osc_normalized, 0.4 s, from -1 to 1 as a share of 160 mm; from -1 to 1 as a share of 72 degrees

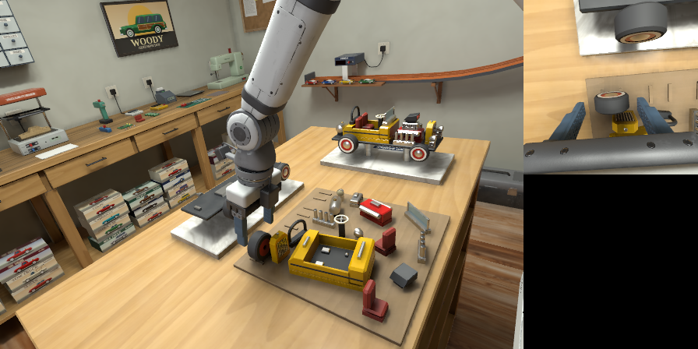R 591 44 84, 17 1 -99, 1 -100 -1, 74. Camera 213 403 451, 62 -66 -43, -77 -62 -15

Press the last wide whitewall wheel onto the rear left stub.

[-0.001, -0.008, -0.255, -0.007, -0.002, 0.000, -0.34]
